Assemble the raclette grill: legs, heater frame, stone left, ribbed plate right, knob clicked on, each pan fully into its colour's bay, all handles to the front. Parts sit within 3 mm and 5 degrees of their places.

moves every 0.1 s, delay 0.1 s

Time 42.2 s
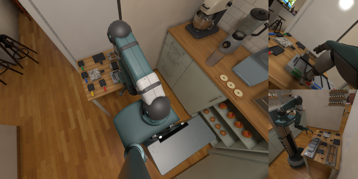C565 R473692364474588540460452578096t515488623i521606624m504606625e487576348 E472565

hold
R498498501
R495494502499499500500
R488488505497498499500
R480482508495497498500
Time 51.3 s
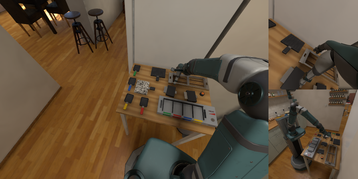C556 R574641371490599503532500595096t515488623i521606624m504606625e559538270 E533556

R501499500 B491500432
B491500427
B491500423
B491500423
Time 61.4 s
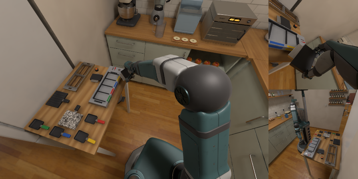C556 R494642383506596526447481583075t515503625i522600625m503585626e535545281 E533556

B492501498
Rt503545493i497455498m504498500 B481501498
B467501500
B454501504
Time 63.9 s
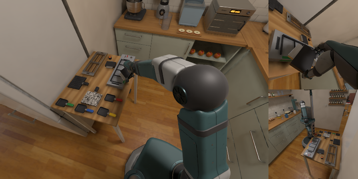C556 R493642386508595531443479580075t515503625i522600625m504585626e534547281 E533556

R493498527515489490500
R493498530517489488500
R493498531518489487500
R493498532518490487500
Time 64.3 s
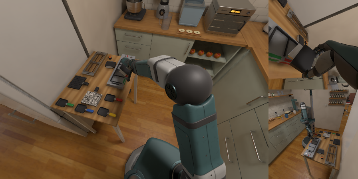C556 R491641398515584552429473565075t515503625i522600625m504585626e532552287 E533556

R493498532518491487500
R494499531517492487500
R494499532518493486500
R495499532518494486500
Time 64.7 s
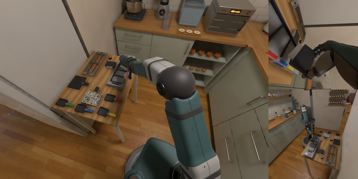C556 R489640413522564573415475547075t515503625i522600625m504585626e529561295 E533556

R495500532518495485500
R495499532518495485500
R495499532518496485500
R496500529516497487500
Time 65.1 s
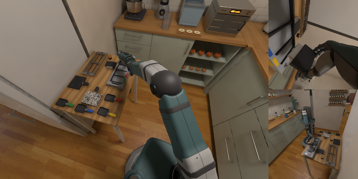C556 R487638428527537589407485534075t515503625i522600625m504585626e527573303 E533556

R496502524513498489500
R497506518510499492500t504544493i497453496m504498499
R498512512507500494500
R499514506504500497500
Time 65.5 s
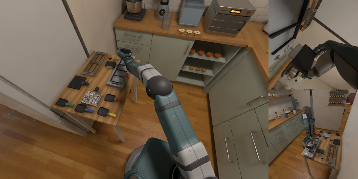C556 R486639439529514595405495530075t515502625i522600625m504585626e525587308 E533556

R499512502502500499500
Ri496455497m504500500
R500502499
Rt502544494
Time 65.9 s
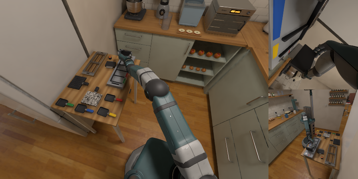C556 R485644441529509595405497530075t516502625i522599625m504584625e524593310 E533556

hold
R500499500
R499500502
R499501504
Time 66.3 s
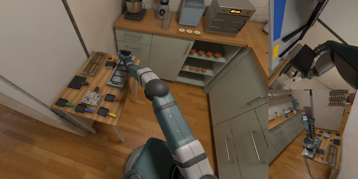C556 R485644441529509595405496530075t517502625i521599625m504584625e524593310 E533556

R499502505500500499500t501543494
R499502505
R499502505499500499500
R499501504
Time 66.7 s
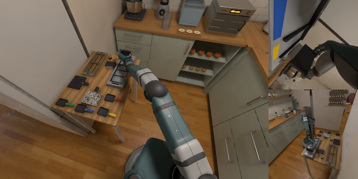C556 R485645443529509595405497530075t516502625i521599625m504584625e524597311 E533556

R499501502
hold
Rt500542494i497456497
hold
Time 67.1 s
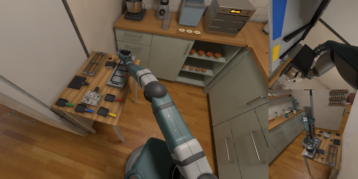C556 R484645444529510595405498530075t516502625i521599625m504584625e524599311 E533556

hold
hold
R501501500t501540495i496459498m504501500
R502502499
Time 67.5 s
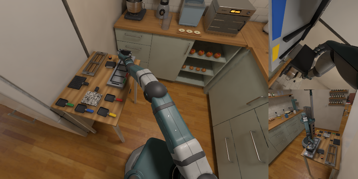C556 R484645444529510595404498530075t515502625i522599625m504584625e524599311 E533556

R502503499t501539495m504502500
R501503500t501539496i496458498
R500505500t501538496
R500507500i496460499
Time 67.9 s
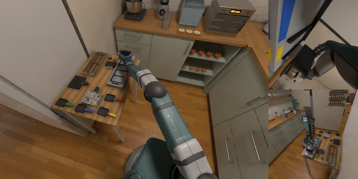C556 R485647444529510595405498530075t514502625i521599625m504585625e524600312 E533556

R500509500
R500511500
Ri497458498m505501500
hold
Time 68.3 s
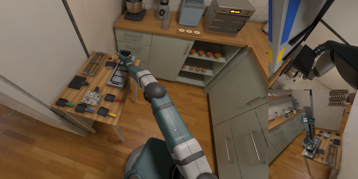C556 R485647445529509595405497530075t512502625i520600625m502585625e524601312 E533556

R501510500
hold
Rt506538496m506500500
R501507500
R501504500
R501501500
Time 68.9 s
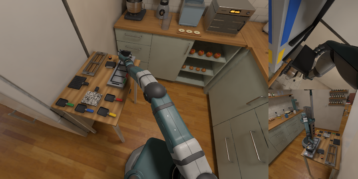C556 R485647445529509595405496530075t512502625i521600625m502585625e524601312 E533556

R501498500499500499500
R501496500
R501494500
R501494500
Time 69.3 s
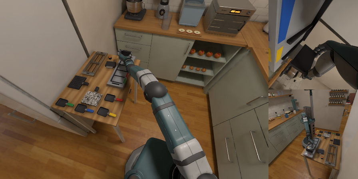C556 R485646444530510595405497530075t515502625i521599625m504585625e524599311 E533556

hold
hold
hold
R500501499501500500500
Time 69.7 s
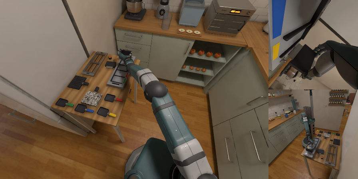C556 R485645444530510595405498530075t515502625i521599625m504585625e525598311 E533556

R500502499502500500500
R499503499
R499503499501500500500
R500503499501500500500
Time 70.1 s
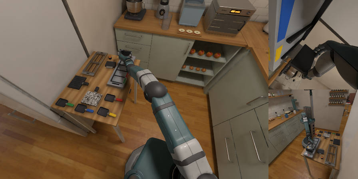C556 R485646444529508595405497530075t515502625i521599625m504585625e524599311 E533556

R500504500
R500505500
R500508500
R500510500
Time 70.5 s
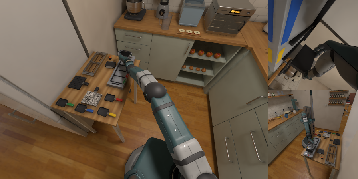C556 R485647444529507595405496530075t515502625i521599625m504585625e524601312 E533556

R501512500
hold
hold
hold
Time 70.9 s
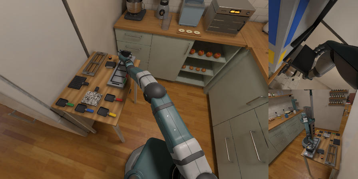C556 R485647444529506595405495530075t513502625i521600625m503585625e524602313 E533556

R501514500
R501517500
R501521501t505541496i500468501m502497500
R502525501
R502528501
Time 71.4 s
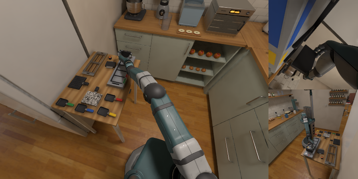C556 R485648445529505595405494530075t510502625i520600625m501585625e524603313 E533556

R502531501t508542495i500466501
R502533502t509545494i501464501m505495500
R503535502t510546493i501463500
Rt511546493i502462500
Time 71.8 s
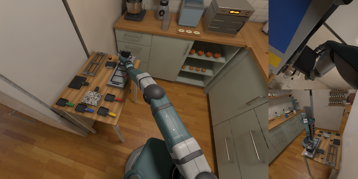C556 R484649445529503596405492529075t505504624i518601625m498586625e523606314 E533556

Rm507494499
hold
hold
R502535502
R502537502
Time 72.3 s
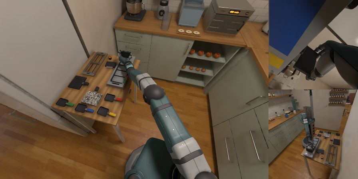C556 R485650445529503596405491529075t503505624i517602624m497587625e523607315 E533556

R502540503
R502541503
R502541502
R498506506499500500500
